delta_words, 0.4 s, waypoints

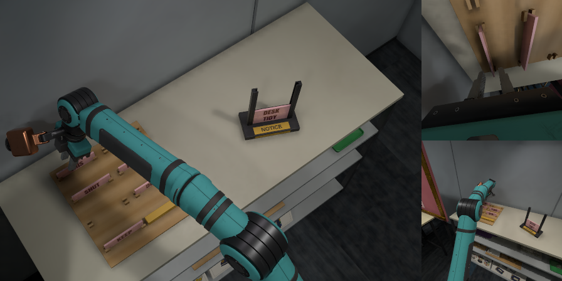R -367 1370 650, -29 93 -21, 60 0 -80, 30. Camera 2244, 2 89 46, 100 -2 0

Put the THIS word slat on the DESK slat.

R right 2 down 32 away 2
